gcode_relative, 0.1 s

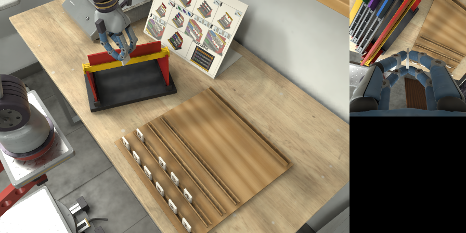R 627 -103 292, 8 -9 -99, 38 -92 11, 1, tips 19 -8 146, 18 9 146, -18 5 146, -18 -6 145. Base. Camera 332 -745 900, 36 47 -80, 79 -61 0

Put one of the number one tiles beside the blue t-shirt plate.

G91 G1 X4.1 Y16.0 Z6.7 A0.2 B-0.7 C-4.1 S0.6
